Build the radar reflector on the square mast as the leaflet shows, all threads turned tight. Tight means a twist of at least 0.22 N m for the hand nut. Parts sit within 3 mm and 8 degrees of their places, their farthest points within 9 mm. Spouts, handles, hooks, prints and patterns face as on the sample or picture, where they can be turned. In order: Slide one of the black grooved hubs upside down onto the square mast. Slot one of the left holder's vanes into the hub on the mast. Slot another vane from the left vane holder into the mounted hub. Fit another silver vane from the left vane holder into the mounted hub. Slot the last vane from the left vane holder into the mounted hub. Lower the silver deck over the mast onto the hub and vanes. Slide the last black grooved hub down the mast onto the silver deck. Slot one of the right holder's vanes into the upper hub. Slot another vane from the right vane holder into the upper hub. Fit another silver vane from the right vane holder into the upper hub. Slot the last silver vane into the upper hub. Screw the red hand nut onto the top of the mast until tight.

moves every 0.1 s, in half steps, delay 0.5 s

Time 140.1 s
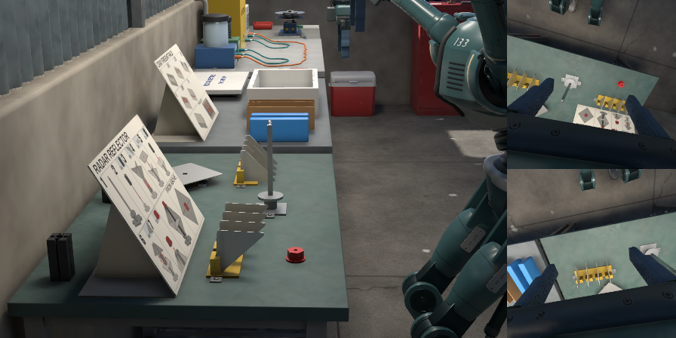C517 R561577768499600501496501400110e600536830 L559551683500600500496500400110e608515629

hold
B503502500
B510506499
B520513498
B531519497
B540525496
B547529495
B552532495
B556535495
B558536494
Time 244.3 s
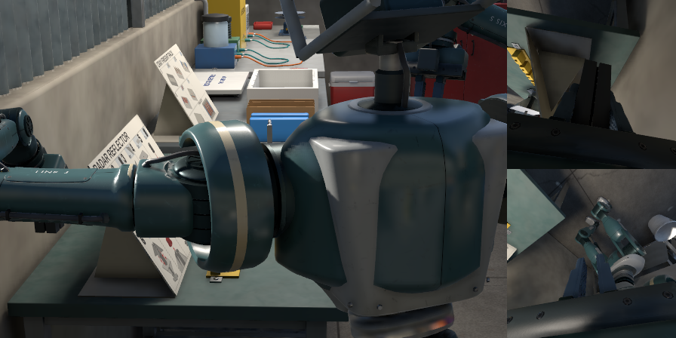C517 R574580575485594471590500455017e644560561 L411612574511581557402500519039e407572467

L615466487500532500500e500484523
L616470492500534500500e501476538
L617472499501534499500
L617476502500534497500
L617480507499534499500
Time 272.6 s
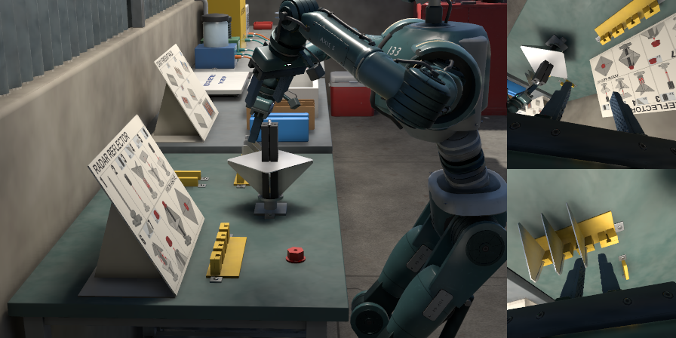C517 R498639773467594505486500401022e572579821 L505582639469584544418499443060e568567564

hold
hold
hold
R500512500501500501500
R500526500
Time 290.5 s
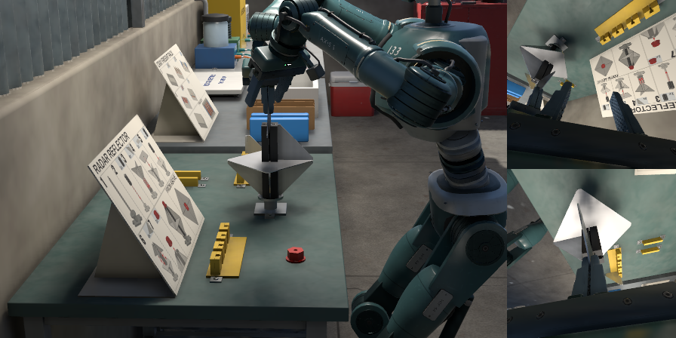C517 R508600697502594534400499509001e535538747 L505582639469584544418499443060e568566563

R501552499
R501560499
R500558500
R500550500
R500540500
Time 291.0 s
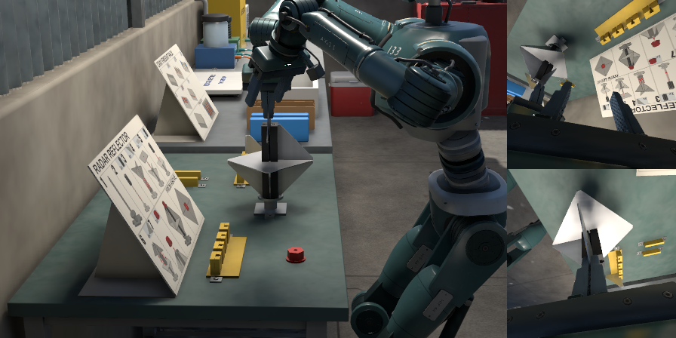C517 R508605697502594534400499509001e534540747 L505582639469584544418499443060e568566563

R500524500
R500514500
hold
hold
R500502500499500499521
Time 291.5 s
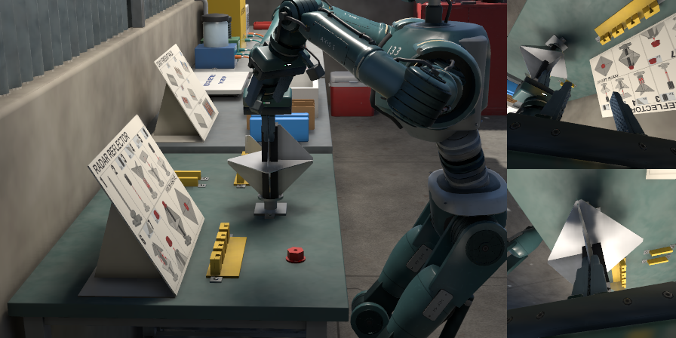C517 R508619697502594534400499509001e531546746 L505582639469584544418499443060e568566563

R500498500
R499486499
R500468497
R499450496501498501500
R497436503501496501500
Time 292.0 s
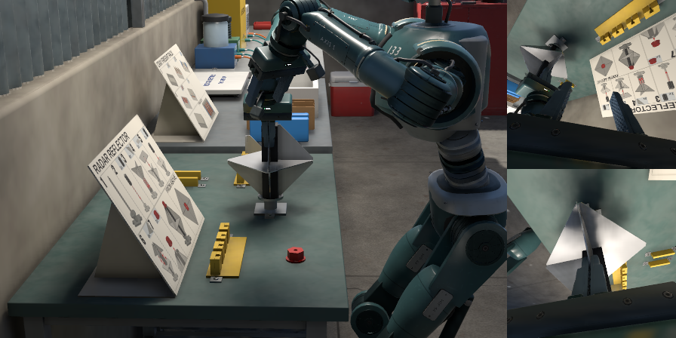C517 R508620697502594534400499508004e531547746 L505582639469584544418499443060e568566563

R496434521500488500500e517462523
R494440545500480500500e520460545
R493460575500468500500
R491480596500458500500
R490500609501452499500
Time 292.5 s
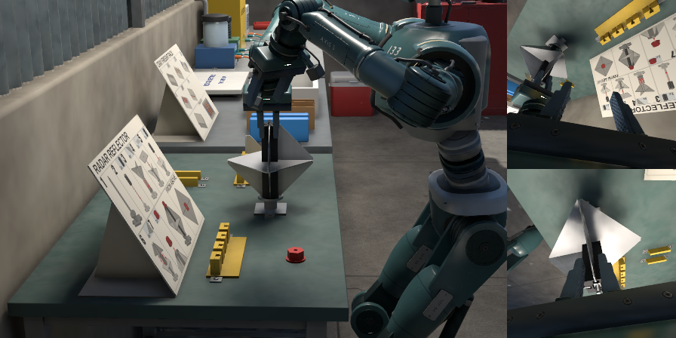C517 R508611697502594534400499507022e533543746 L505582639469584544418499443060e568566563

R490512612501452499500
R491522610501454499500
R491528610500454500500e541518609
R491532607500454500500e548522605
R490534606500456500500e554530602
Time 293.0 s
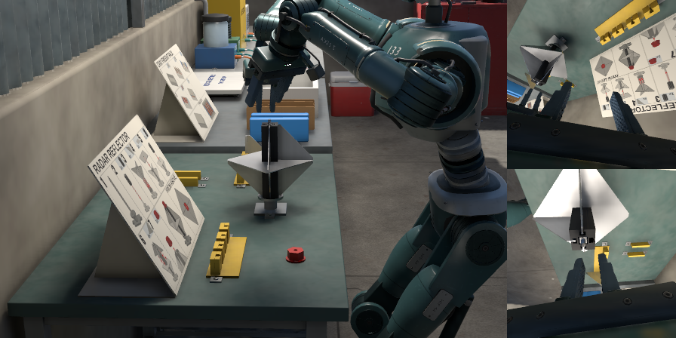C517 R506602716491594533403499477022e538537767 L505582639469584544418499443060e568566563

R491538605500456500500e559542599
R491540605501456501500e566544592
R491540605501456501500e573546585
R491542605501456501500e579548576
R493544603501456501500
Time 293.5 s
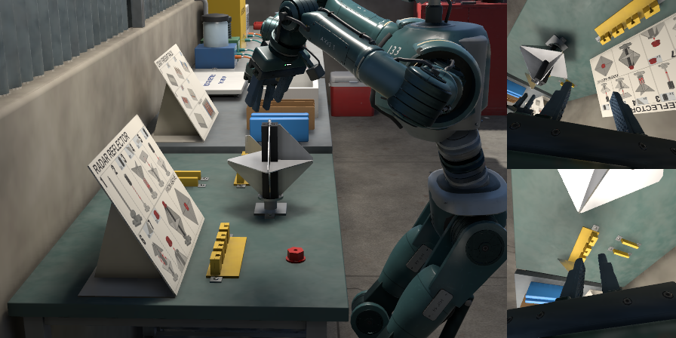C517 R503610745479594527420500440022e549542795 L505582639469584544418499443060e568566563

R494544602501456501500
R493546600503456500500
R493550598501456501500
R493554592501460501500
R494554582501466501500
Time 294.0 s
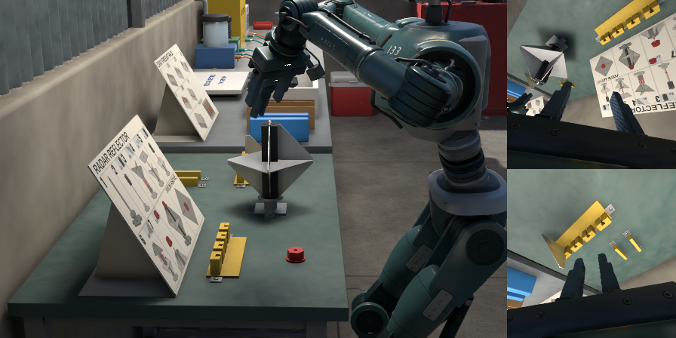C517 R501621772469593518450500414022e568555817 L505582639469584544418499443060e568566563

R494554565503472500500
R496548544500480500500
R497534523500490500500
R500522511500496500500
R500512503
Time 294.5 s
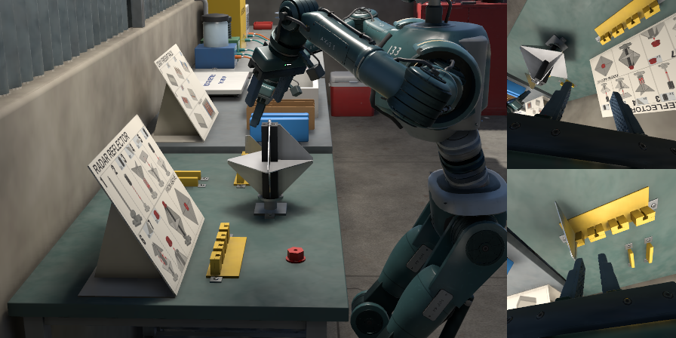C517 R500634797465593506483501401022e585567826 L505582639469584544418499443060e568566563

hold
hold
hold
R500512500
R500526500e499512501
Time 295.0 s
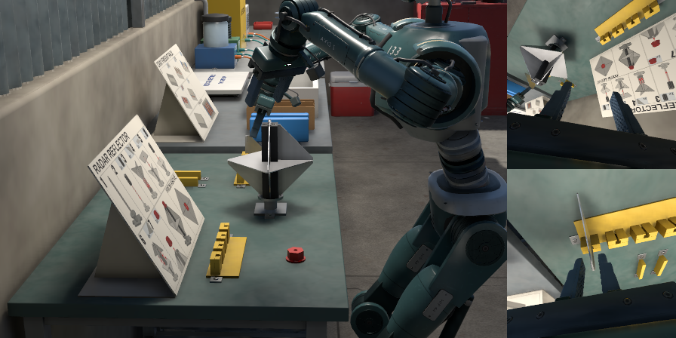C517 R499643803465594503493501400022e587570826 L505582639469584544418499443060e568566563

R503538500e494518500
R501540501501502501500
R500532500
R500520500500500500478
R500510500
hold
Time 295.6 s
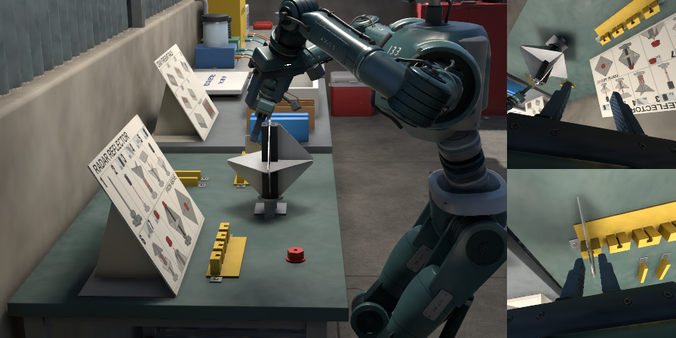C517 R499647803465594503493501400022e586572826 L505582639469584544418499443060e568566563

hold
hold
hold
R500498500
R500486500
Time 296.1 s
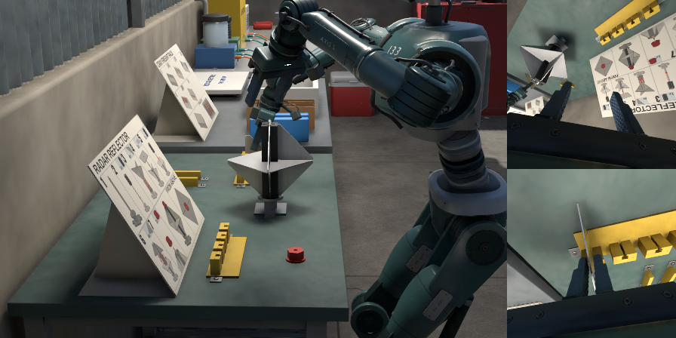C517 R499652803465593504493501400002e584573826 L505582639469584544418499443060e568566563

R500470500
R500456500
R501450499
R500454494500506500500
R500462486500514500500
R497462469500532500500
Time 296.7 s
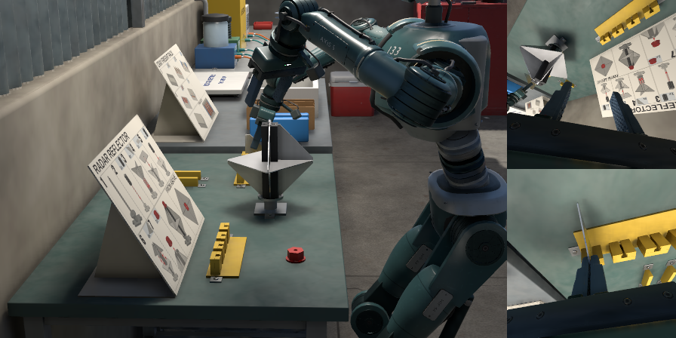C517 R499649803465593504493501400001e585573826 L505582639469584544418499443060e568566563

R496458453500550500500
R494454435500566500500
R494454426500576500500e417462467
R496454422500582500500e404458455
R499454419499584499500e404458446
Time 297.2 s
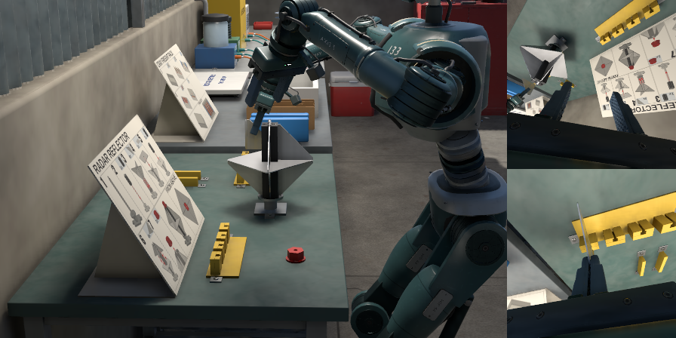C517 R499638800465593508481501402001e586571826 L505582639469584544418499443060e568566563

R499456417497584500500e407464438
R497458418499584501500e411464428
R497458415500584500500e417466422
R497458415500584500500e427472421
R499458411499586501500e435476418
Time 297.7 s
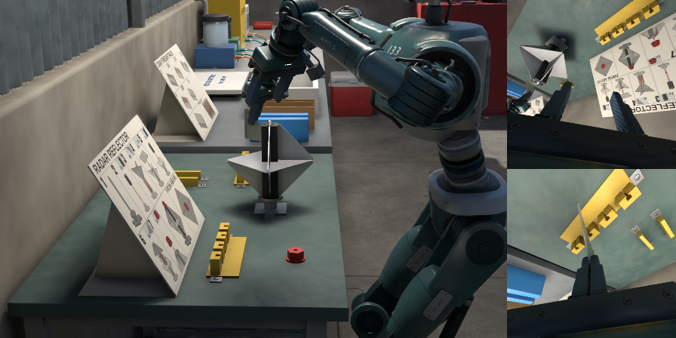C517 R498626781476593528425501434001e565562817 L505582639469584544418499443060e568566563

R500460412499584501500
R499458411499584501500e453478419
R499460411500584500500e465466417
R499460408500586500500e470470419
R497460407499584501500e475480426
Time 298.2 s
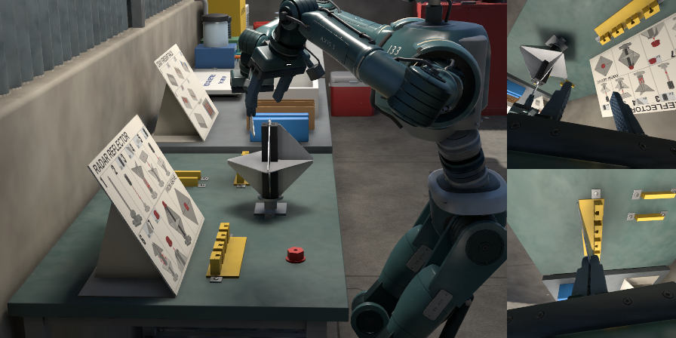C517 R498615759501593536400499504001e545554797 L505582639469584544418499443060e568566563

R497462407500584503500
R497462407501584501500
R499466408500582500500
R502470414499576501500
R504478428499564501500
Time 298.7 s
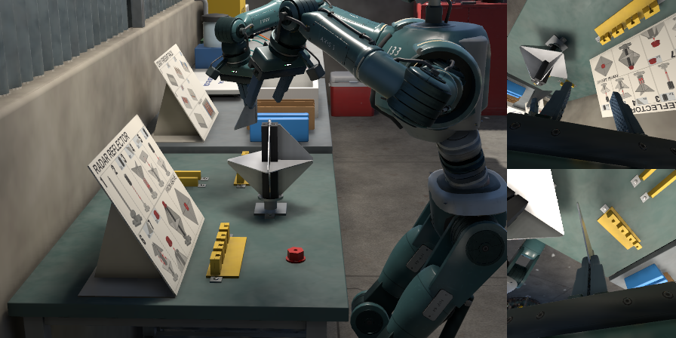C517 R498604735524594525430499571001e535547776 L505582639469584544418499443060e568566563

R504484445500550500500
R506494463500534500500
R507500479500518500500
R506502492500508500500
hold
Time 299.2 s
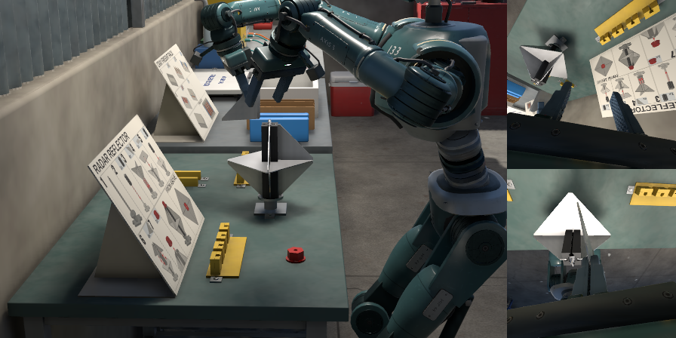C517 R498596712534594504491499600001e533545763 L505582639469584544418499443060e568566563

R500500500
hold
hold
R503502500
R506506500497500500500
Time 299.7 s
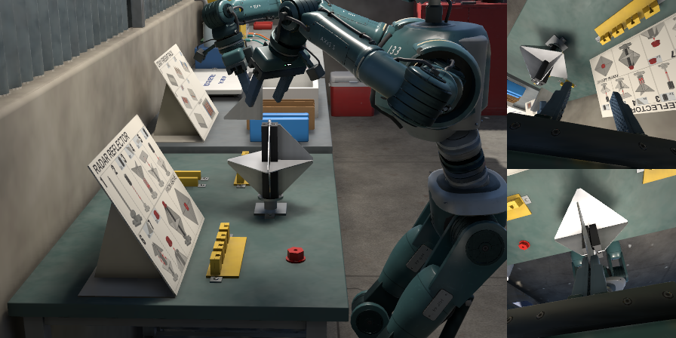C517 R499595707534594499508499600001e533545762 L505582639469584544418499443060e568566563

R507508501
R507508501
R506508500499498501500
R506508500
R503510500
R500510500
R500510500
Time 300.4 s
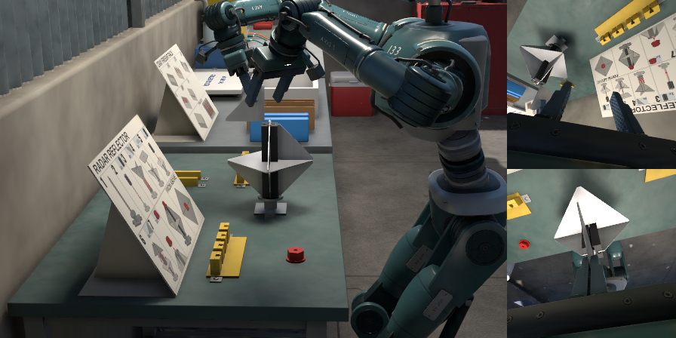C517 R500597707534594497508500600001e533545764 L505582639469584544418499443060e568566563

R500510500
R500510500
R500508500
hold
hold
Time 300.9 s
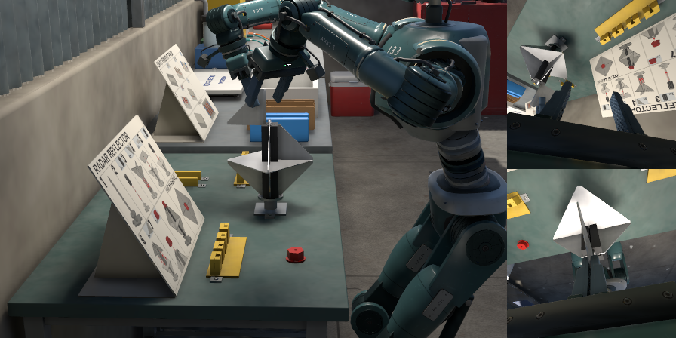C517 R501599707533594497507500600001e533546765 L505582639469584544418499443060e568566563

hold
R500510500
R500524500
R500542500e496512501
R500552500
R500560500
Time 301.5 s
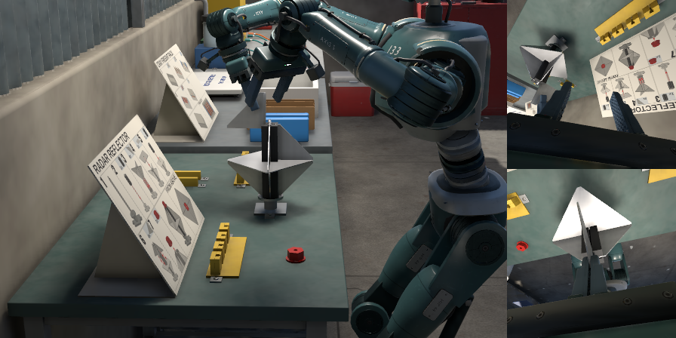C517 R501601707533594497507500600001e532547765 L505582639469584544418499443060e568566563

R503560500
R503550500
R503540500
R503528500500500500500
R503518500
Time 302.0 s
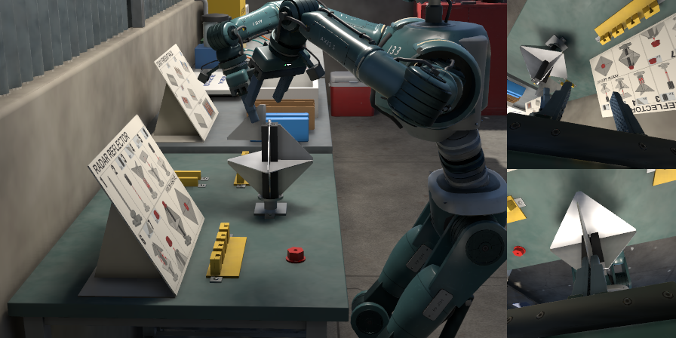C517 R501611707533594497507500600001e531551765 L505582639469584544418499443060e568566563

hold
hold
R503502500500500500521 L503514497497496497500
R500500500 L507530496493490496500
R499488501 L514554492489484492500
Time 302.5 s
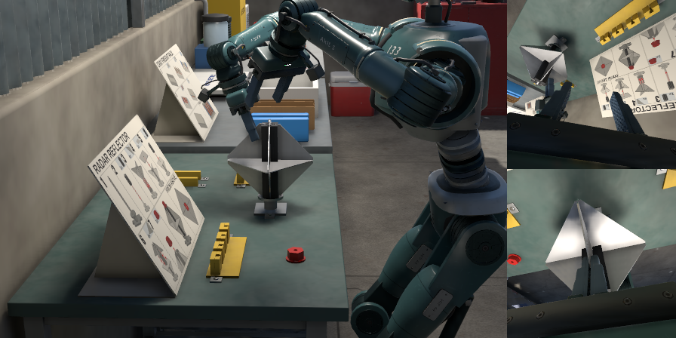C517 R500620707534594497508501600001e529555765 L505582639469584544418499443060e568566563

R496472501 L518574487484478487500
R496454501 L524594482482474484500
R497440506500502500500 L528606480480470480500
R508430523500508497500 L530610482480468477500
R521428544500516494500 L528612483480468477500
R535436564499524493500 L530612484483468477500
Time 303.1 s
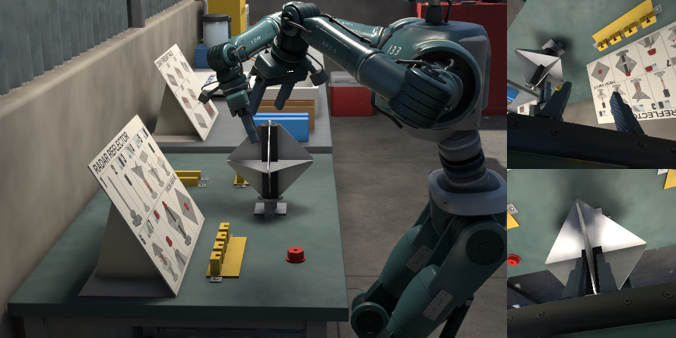C517 R500619707534594497508501600022e530554765 L507590638469588536423499436060e569567563

R544446575499528493500e547468586 L531608483484468476500e477510508
R551454582499530490500e555474592 L528604483487470476500e476508510
R552460583497530489500e561484592 L525596486490474479500
R554466585497532489500e566494592 L521582490492480483500
R555466583496534490500e573500588 L516564493493484487500
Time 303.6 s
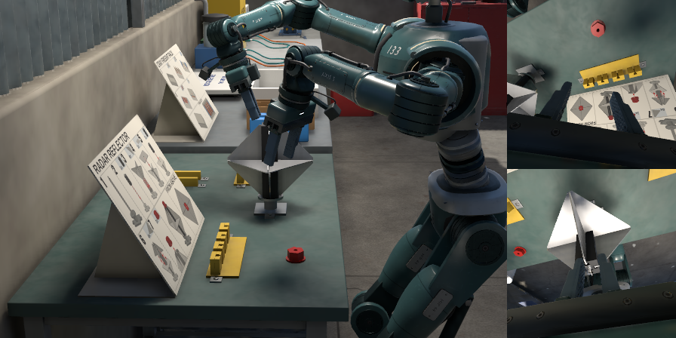C517 R503603713535593494516501599022e535546774 L514618633480597513443499418060e566571564

R555464583496536490500e578506584 L508542494497490492500
R552462581494536489500e583510578 L506526497
R547464575494536489500 L501512499
R542466568494534492500 L500504500500500500500
R534472557496530493500
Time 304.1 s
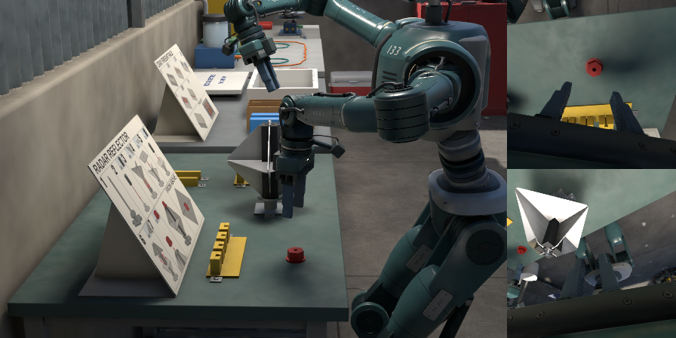C517 R516592734539590481542501591022e552543799 L520642630497600500464499407060e560575566

R527476544497524494500
R517484528497516494500
R511490517497510497500
R503496508
R500498503
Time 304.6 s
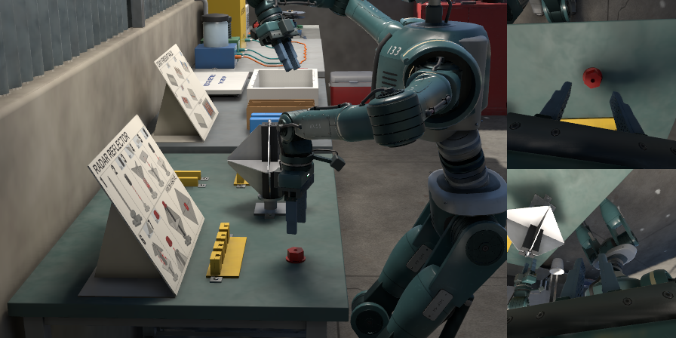C517 R529583754537586464569501573022e572547816 L521647629499600500467500406060e559575566

hold
hold
L500512500
L499526499500498500500
L500544497
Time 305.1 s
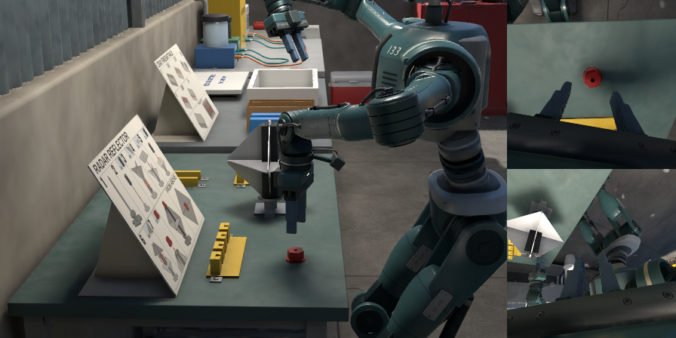C517 R532580760534584458576501564022e577549819 L521647629499600500467500406060e559575566

L500552497500498500500
L500556497
L499550499
L500538500
L500522500
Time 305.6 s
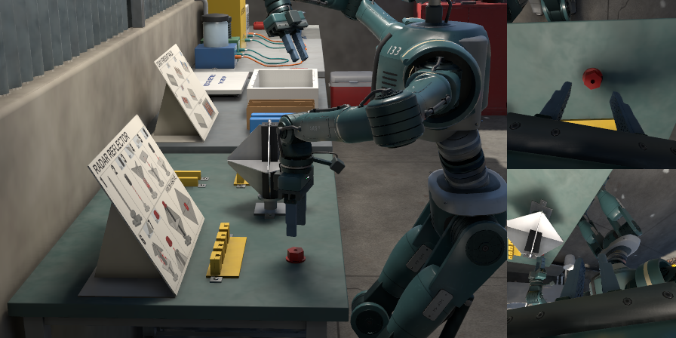C517 R532580760535584458576501565022e577549819 L520651629499600500468500405060e558577567

L500510500
hold
hold
L500500500500500500460
L500500500500500500460
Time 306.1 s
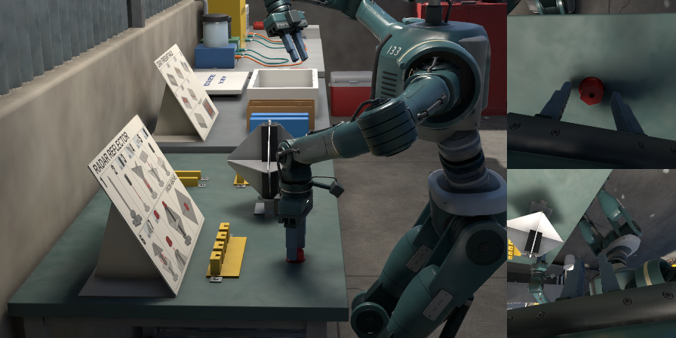C517 R532580760535584458576501565022e577549819 L520663628499600500468500405060e556580568

L500500500500500500460
L500500500500500500460
L500500500500500500463
hold
hold
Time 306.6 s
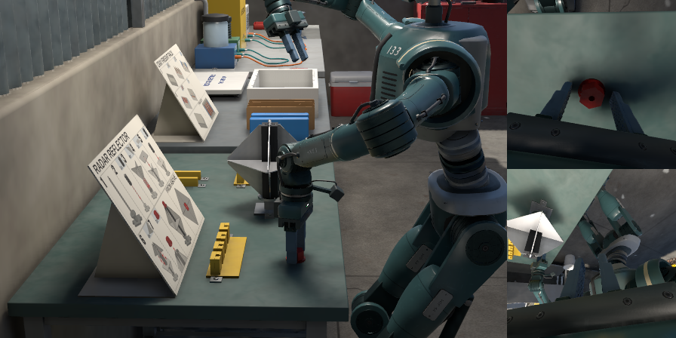C517 R532580760535584458576501565022e577549819 L520664628499600500468500405050e556580568

hold
L500486500
L499470501500498500500
L497450511500492500500
L496434524500486500500e489478506
L493422544500474500500e470474516
L491418562500464500500e455472528
